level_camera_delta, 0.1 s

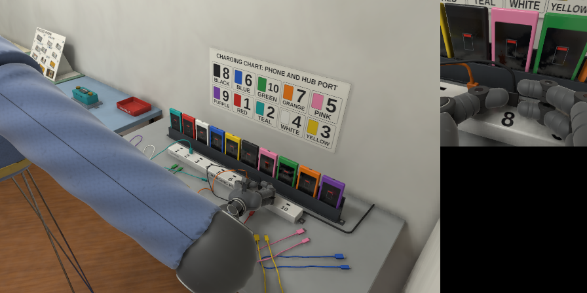R 151 758 912, 49 24 84, 87 -3 -49, 10, tips 0 -18 159, 15 14 160, -15 16 159. Base. Camera 1661, 0 54 84, 100 -1 0

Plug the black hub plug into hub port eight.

R500500499500500500510t500497501i500507500m500506501 B500500500
